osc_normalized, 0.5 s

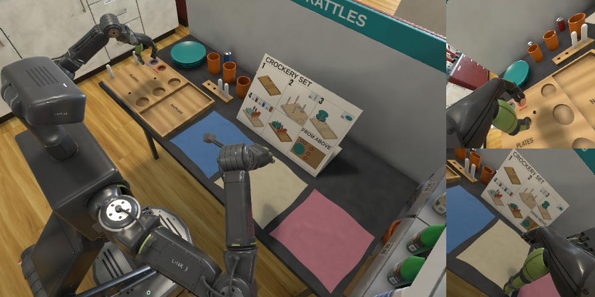R 419 -284 1001, -1 0 -100, 99 16 -1, 96, tips 15 -12 123, 21 106 124, 4 106 125, -13 107 122, -28 104 102. L 478 422 969, 0 -1 -100, -99 -12 0, 42, tips 15 -18 124, 24 -75 125, 6 -76 126, -10 -40 66, -22 -39 59. Base. Camera 68 -571 1753, 37 44 -82, 76 -65 0

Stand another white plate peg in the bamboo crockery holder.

[0.004, -0.004, -0.003, 0.000, 0.000, 0.000, -1.00, 0.000, 0.000, 0.000, 0.000, 0.000, 0.000, 0.000, 0.000, 0.000, 0.000, 0.000, 0.000, 0.000, 0.000, 0.000, 0.399, -0.480, -0.004, 0.007, -0.003, 0.024, 0.13, 0.000, 0.000, 0.000, 0.000, 0.000, 0.000, 0.000, 0.000, 0.000, 0.000, 0.000, 0.000, 0.000, 0.000, 0.000, 0.000, 0.000, 0.000]
